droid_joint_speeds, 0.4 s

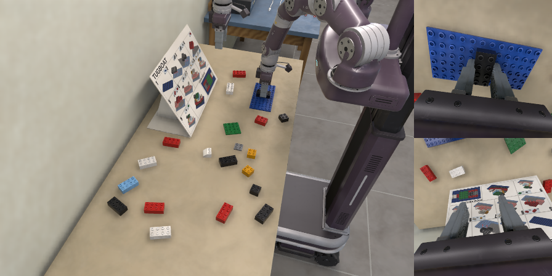R joints -18 39 12 81 0 48 18, 508 -48 307, 0 0 -100, 0 100 0, 54. L joints -53 70 27 63 0 21 53, 319 -153 31, -1 0 -100, -1 100 0, 30. Torso joints 832. Base. Camera 261 1095 954, 17 -68 -71, -96 -27 2

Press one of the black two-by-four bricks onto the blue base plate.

[0.00, 0.01, -0.01, -0.02, 0.00, 0.01, -0.01, 0.43, 0.00, 0.09, -0.02, -0.07, 0.01, 0.01, -0.01, 0.80, -0.001, 0.000, 0.000, 0.000]
